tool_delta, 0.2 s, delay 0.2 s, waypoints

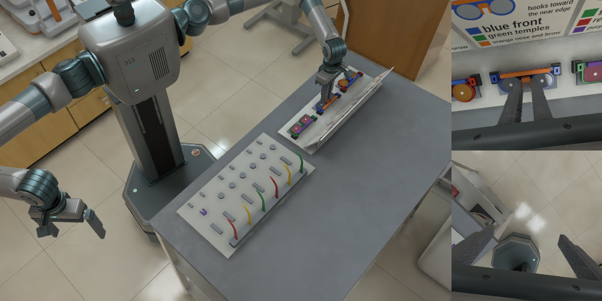R -490 1050 480, 0 100 0, -100 0 6, 128. L 330 1278 1156, 0 100 0, -69 0 -72, 16. Base. Camera 1316, -5 81 58, 100 7 0

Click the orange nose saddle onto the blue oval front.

R500500500500500500500 L500500500500499501508 B500500500
